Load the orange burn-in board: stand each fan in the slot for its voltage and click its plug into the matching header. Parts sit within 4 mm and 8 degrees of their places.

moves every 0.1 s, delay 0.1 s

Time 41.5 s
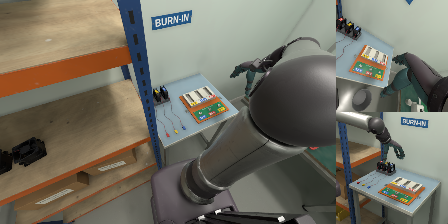C554 R583601368500600500474500597096t515488623i521606624m504606625r487607622l472604602e539528277

hold
B498496500
B492486500
R501500499 B484473500
B476460500
B471452500
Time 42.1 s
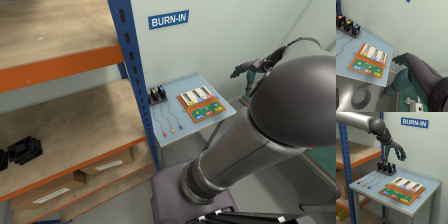C554 R587601363500600500474500597096t515488623i521606624m504606625r487607622l472604602e544528272

B469448500
B470450500
B474456500
B480466500
B487478500
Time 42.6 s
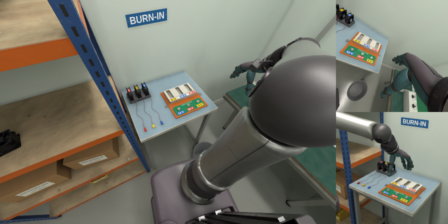C554 R586602363500600500475500597096t515488623i521606624m504606625r487607622l472604602e540528273

hold
hold
hold
hold
hold
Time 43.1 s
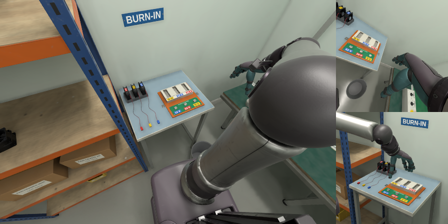C554 R584599367500600500474500597096t515488623i521606624m504606625r487607622l472604602e539526276

hold
hold
hold
hold
Ri499500500m500491500r500498500
Ri497500500m500470494r500475500l501490505
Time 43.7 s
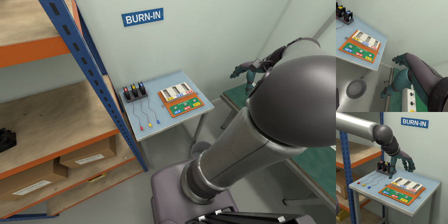C554 R584599367500600500474500597096t515488623i521606624m504606625r487607622l472604602e539526276

Ri495500500m501448474r501445484l504460505
Ri495500500m502450454r502442458l507438483
Rm502471458r502464447l506450456
Rm501491476r501489464l503477457
Rl500498478
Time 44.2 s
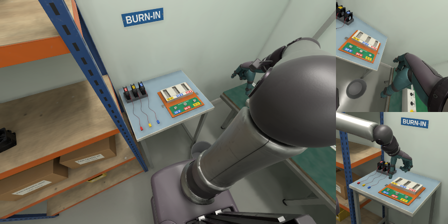C554 R584599367500600500474500597072t515488623i515605624m506545582r489541582l478541586e539526276

Rm500500498r501500496l500500494
Rl501500498
Rr500500499l501500498
Rl501500498
hold
Rl500500499
hold
R500500500500501500500l500501499
R501501500499502500500
R502503501498504500500
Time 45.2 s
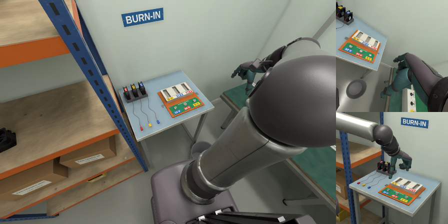C554 R584599367500600500475500597072t515488623i515605624m506544575r490540566l479538561e539526276

R503505503497506501500l500500499
R503507505496508501500
R504509506496510501500
R505510508495513501500
R506512510495515500500
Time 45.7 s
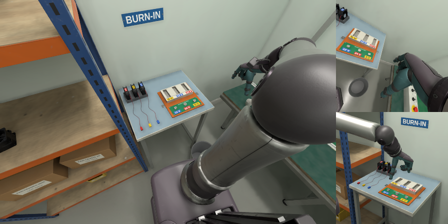C554 R585602369499600495484504599072t515488623i515605624m506544575r490540566l479539560e541526278

R507513512495517500500
R507514515496518500500
R507514518497520499500
R507515521498521499500e505502516
R507515524499522498500
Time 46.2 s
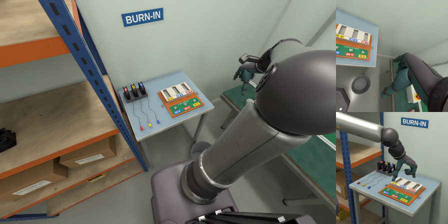C554 R588607374496599490507511599072t515488623i515605624m506544575r490540566l479539559e544527282

R506514528501523498500
R504513532503523498500
R502512536506523497500
R498511540508522498500
R494509544511521498500
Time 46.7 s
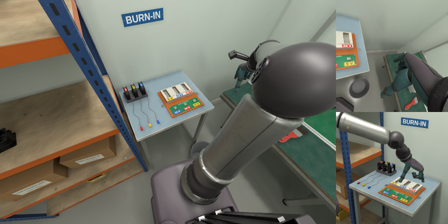C554 R590613386496600493537508593072t515488623i515605624m506544575r490540566l479539559e545529290

R490508547513519499500e498506525
R484505550516517500500e496507526
R478504553518515501500e494508526
R470502555520513503500e490508527
R463501555520510505500e487508528
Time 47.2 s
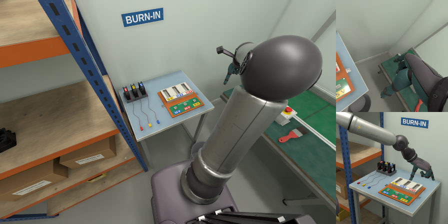C554 R585615405497599512558492581072t515488623i515605624m506544574r490540566l479539559e544531300

R454500554521507508500e485508527
R446499553521503510500e482508527
R439499550521500513500e480509526
R432499547520497514500e477510525
R424499545518494516500
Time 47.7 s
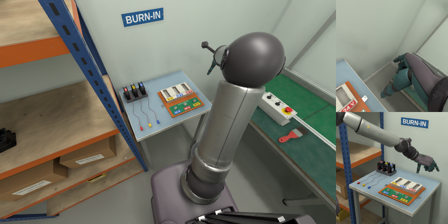C554 R566615427488592538565478573072t515488623i515605624m506544574r490540566l479539559e538535310

R414499545517488516500
R402499547516480514500e466518532
R390501545514471511500e460524536
R382506537511463507500e455528537
R380512524506459503500e452531534
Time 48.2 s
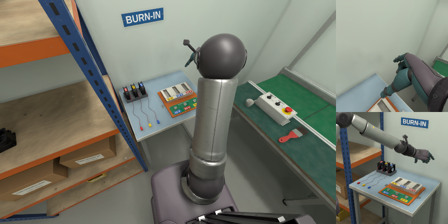C554 R530615446462577551552472581072t515488623i515605624m506544574r490540566l479539559e525542322

R384519509501458500500e452532530
R391525495497459498500e453532524
R400530483493461496500e455531519
R410533474490464494500e457530515
R422534468488467493500e460528511
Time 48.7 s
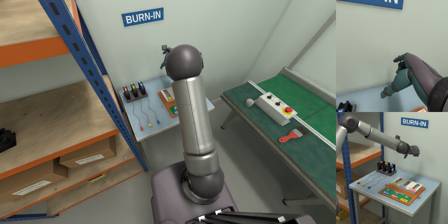C554 R486623447442578523503473596072t515488623i515605624m506544574r490540566l479539559e508553331

R434534465487471492500e464526507
R446531464487475492500e468523505
R457528466488480492500e472521503
R467523470490483492500e476517501
R475519475491487493500e481515501
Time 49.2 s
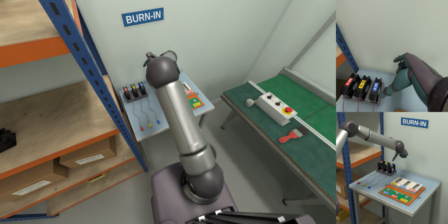C554 R464635435447584492469489594072t515488623i515605624m506544574r490540566l479539559e497560333

R483514481494490494500e486511501
R490509487496494496500
hold
hold
hold
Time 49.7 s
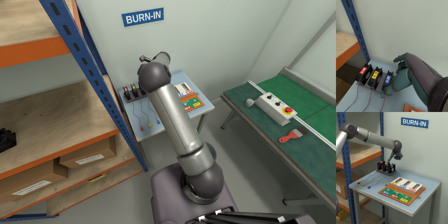C554 R457641427455587479456500590072t515488623i515605624m506544574r490540566l479539559e492564333

hold
hold
hold
R501498499
R502498499
hold
R502498499
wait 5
R500509498499500501500
R499519497499501501500
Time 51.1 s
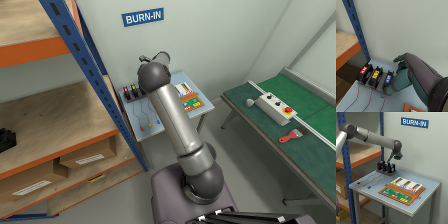C554 R457641427455587478456500590072t515488623i515605624m506544574r490540566l479539559e492564333

R498530497
R499533497
R500531498
R501524498
R501515499
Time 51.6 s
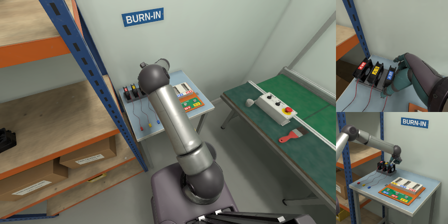C554 R456652426455586478457501590072t515488623i515605624m506544574r490540566l479539559e491568335

hold
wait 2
R501500499
hold
Rt500502501i500496501
Rt500505502i500490502
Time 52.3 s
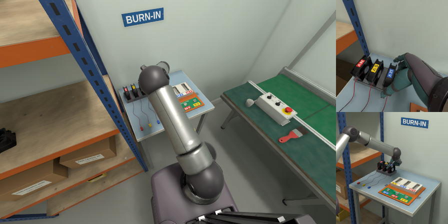C554 R456654426455586478457500590072t515488623i515605624m506544574r490540566l479539559e491569336

Ri500490501
Rt500505501i500493501
Rt500505500i500495500
Ri500495499
Rt500504500
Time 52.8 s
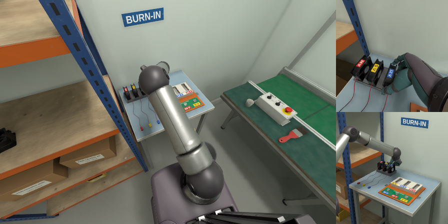C554 R456654426455586478457500590056t515497625i515592625m506544574r490540566l479539559e491569336

Rt500504500i500501500
Rt500501500i500498500
Rt500505501i501491501m500500499r500500499
Rt500510501i501484500m500500497r500500497l501500497
Rt500515501i501483500
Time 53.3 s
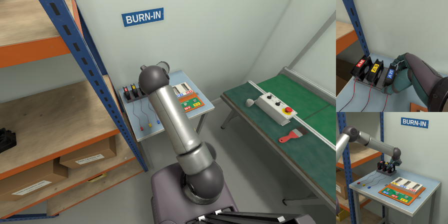C554 R456654426455586478457500590053t515499625i515589625m506544573r490540565l479539559e491569336

Rm500500497r500500497
R501491499i500485499m500500497r500500497l501501497
R501481499m500500497
R504470499t501514501m500500497r500500497l500500498
R509464499m500500497r500501497l500500498
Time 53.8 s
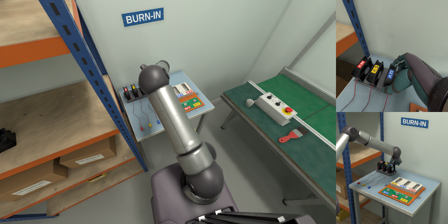C554 R456650426454586478457500590052t515499625i515589624m506544568r490540561l479540554e491567335

R525469499
R544480499m500500497r500501497l500501498
R561491498
R570498497m500500497r500501498
R572500497
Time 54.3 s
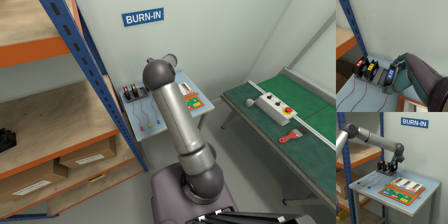C554 R469643426455586478457500590052t515499625i514589624m506544565r490541557l478540552e495563334

R573502497m500501499r500501499l500501499
R573502497
R574502496
R572502498
R569503499
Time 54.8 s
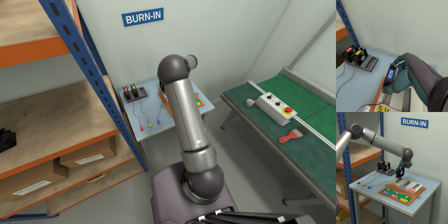C554 R499644425455586478457500590053t515499625i514589624m506545563r490542556l478541551e509562339

R560504503
R548505506
R532505506
R518503504
hold
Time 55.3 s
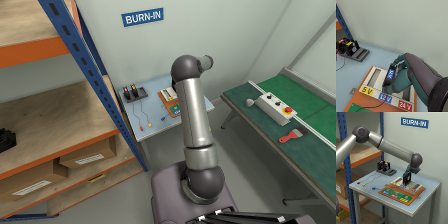C554 R516646426454586478457500590053t515499625i514589624m506545563r490542556l478541551e517565343

hold
hold
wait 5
Rt499514501i502485500r499501500
R500499499
R499499499
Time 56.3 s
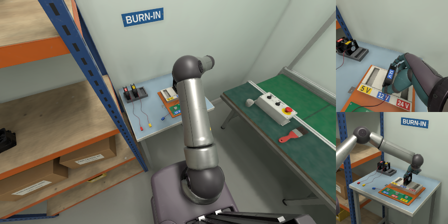C554 R517646427455586478457500590053t515499625i515589625m506545563r490542556l478541551e518566344

hold
hold
hold
R498502500498501500500t502514501
R497505500497501499500
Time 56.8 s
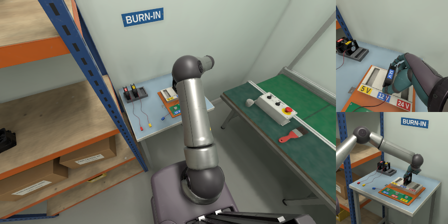C554 R517646427454586478457501590053t514499625i516589625m506545563r490543556l478541551e518566344

R497511500497501499500
R498515500
R499516499
R500515499
R500510499
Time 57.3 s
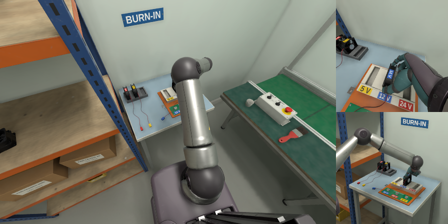C554 R516652427455586476458504591053t515499625i516589625m506545563r490543556l478541551e517569346

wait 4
Rt501508501i500493500
R500500499t500501500i500501500
Rt500498500i500502501
Rt500496500i500504501
R500499499t500491499i500511500m500499503r500499502l500499501
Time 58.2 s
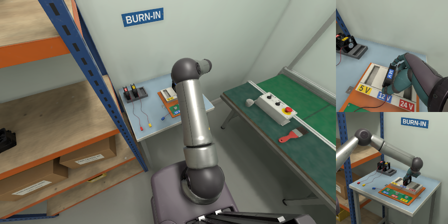C554 R516653427455586476458503591056t515497624i516591625m506545563r490543556l478541551e517569346

R500497499t500493499i500511499m500500506r500500504l501497503
R501489499t500499500i500507499m500499507r500499504l501498505
R501481499m500500506r501497504
R501475499m500500505r500498504
R500475499i499500500r500499505l500501503
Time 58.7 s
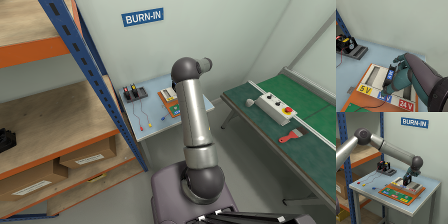C554 R516650427455586476458503591067t515491624i516603625m506544571r490540562l479539556e517568346

R500482499m500500502
R500489499l500500502
hold
Rl501500501
Rl501500501
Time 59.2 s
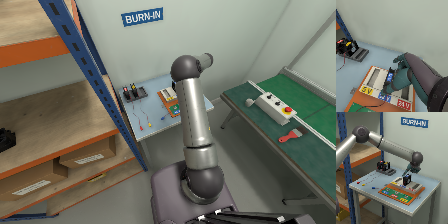C554 R516644427455586476458504591067t516491624i515603625m506544574r490540566l479539559e517565344

hold
R499499498t499506500i500493501
R496500488500498500500t499512500i500485497
R491501476501495500500t500511498i500487495
R487501464501493499500t500509494i500488487
R484501458502492499500t500511487i501488485
R483501454501491499500t501511485i502489489
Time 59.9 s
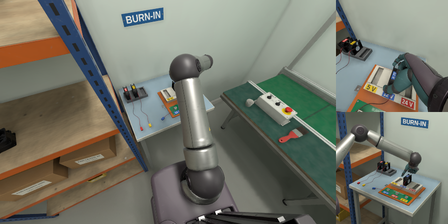C554 R513645420456586474454503589041t515507621i515582616m506544574r490540566l479539559e514561340

R483502453501491499500t501511488i502490495
R482502453501490499500t501512494
R482502453501490499500i501495500
R482502453501490500500t500503499i500497500
R482502452501490500500i500498500
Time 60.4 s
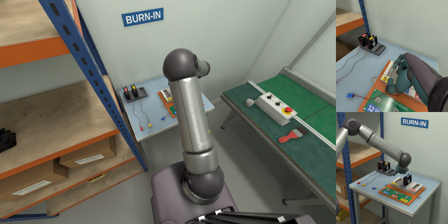C554 R507646404461587472445502583019t516523607i517570608m506544574r490540566l479539559e510554333

R483504453502491500500t500499500
R482507453502491499500t501501500
R483512455501491499500i500497499
R484518457501491499500t501503500i500499500
R486525461501492500500t500503499i500497499
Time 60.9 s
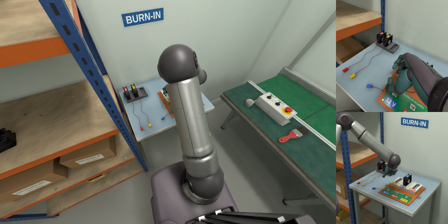C554 R500649385465588469434501575016t517525606i517567607m506544574r490540566l479539559e507546323

R488531465501493500500t500501500i500501500
R489537470501494500500
R491540475500495499500
R493540481
R495536485500498500500
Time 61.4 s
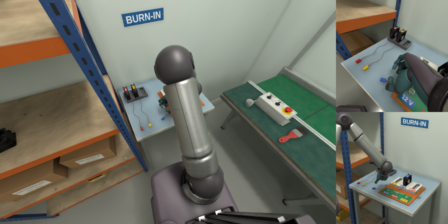C554 R495662373469589467428500569015t517526606i517568607m506544574r490540566l479539559e505550326

R498525490
R499514494501499500500
hold
hold
hold
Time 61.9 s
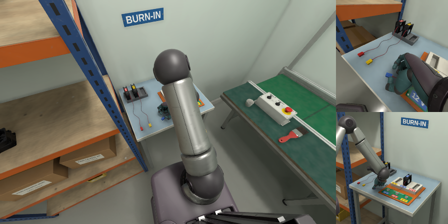C554 R494670370470589467426500568015t517526606i517568607m506544574r490540566l479539559e504553330

hold
R502507499
R503514499501500499500
R504518499
R503517499
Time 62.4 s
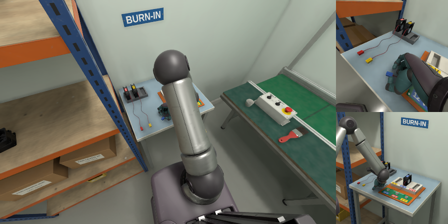C554 R494672370470590467426500568015t517526606i517568607m506544574r490540566l479539559e504554331

R502512499
hold
hold
hold
Rt500505500i500496500
hold
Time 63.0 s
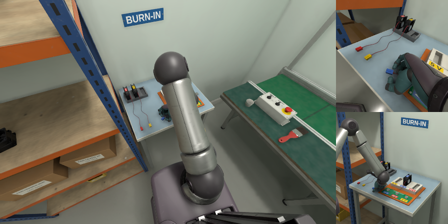C554 R495675370471590468426500568015t518526606i517568607m506544574r490540566l479539559e504556333

Ri501496500
Ri500495500
hold
Rt499503500i500495500
Rt499498500
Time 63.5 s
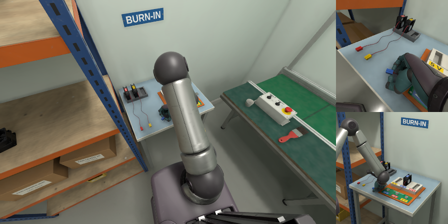C554 R495675370471590468426500568008t518530606i518562608m506544574r490540566l479539559e504556333

Ri500495500
Ri500495500
hold
Ri501495500
Ri501495500
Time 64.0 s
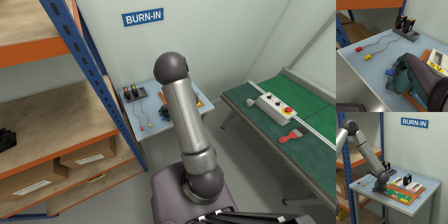C554 R495675370470590468426500568007t518528606i518557608m506544574r490540566l479539559e504556333

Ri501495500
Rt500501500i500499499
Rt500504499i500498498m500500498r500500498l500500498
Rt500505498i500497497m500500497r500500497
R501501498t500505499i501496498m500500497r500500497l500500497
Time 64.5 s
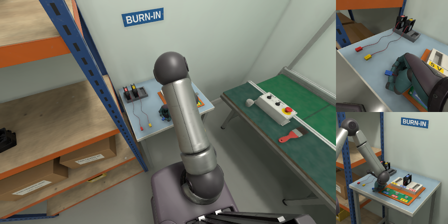C554 R495675370471590468426500568004t518530606i519554608m506544573r490540565l479539558e504556333

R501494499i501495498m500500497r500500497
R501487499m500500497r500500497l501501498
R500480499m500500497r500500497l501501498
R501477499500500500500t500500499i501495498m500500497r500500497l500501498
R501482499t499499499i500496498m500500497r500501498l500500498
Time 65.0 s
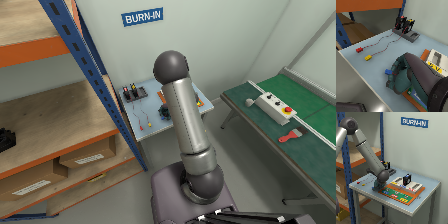C554 R495672370471590468426500568003t518532607i519555609m506544568r490540561l479540555e505553330

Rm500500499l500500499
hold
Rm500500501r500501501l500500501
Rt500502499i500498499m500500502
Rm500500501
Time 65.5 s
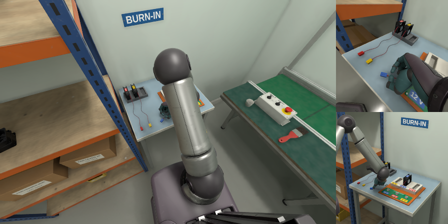C554 R495669370471590468426500568002t517531606i519552607m506544567r490541560l478541554e505552328

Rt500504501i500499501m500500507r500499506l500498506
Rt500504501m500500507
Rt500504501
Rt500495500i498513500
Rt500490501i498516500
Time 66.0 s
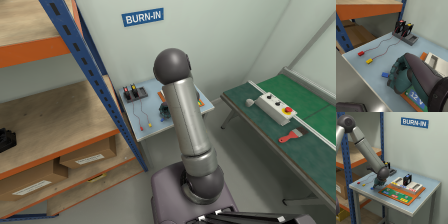C554 R495669370471590468426500568000t517536606i519552608m506543574r490540566l478539560e505552328

hold
Rt500496500
hold
hold
R500500499499499501500
R499503496497496503500
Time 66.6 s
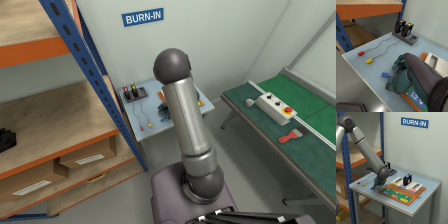C554 R495669370471590467426500567014t517527607i517567608m506544574r490540566l478539560e505552329

R497507494495493505500
R496512492494491506500
R496514493494491506500
R498515494
R500514497
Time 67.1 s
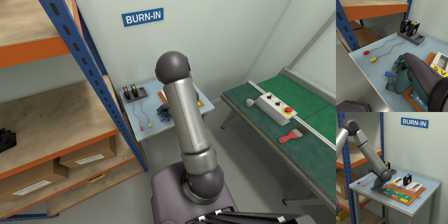C554 R493673367469585458420500560014t517527607i517567608m506544574r490540566l478539560e506558335

R500510498
hold
hold
hold
hold
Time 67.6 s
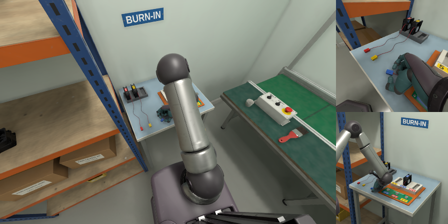C554 R493675367468585457419500559014t518526606i517567608m506544574r490540566l478539560e506560336

hold
Rt500499500
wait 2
Rt500505500i501495500
hold
Ri501495500
R501500500i500495500
Rt500502500i500495500
Rt500502500i500495500
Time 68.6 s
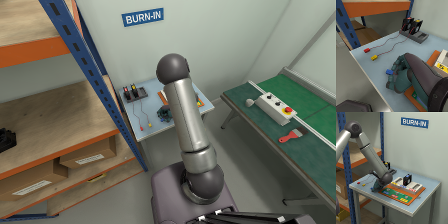C554 R493675367468585458419500559006t518531607i518561608m506544574r490540566l478539560e506560336

Rt500503500i501495500
Rt499500499i500499499
Rt500501499i501497498m500500499r500500499l501501499
Rt500503498i501496497m500500497r500500497l501501497
R501497499i500496499
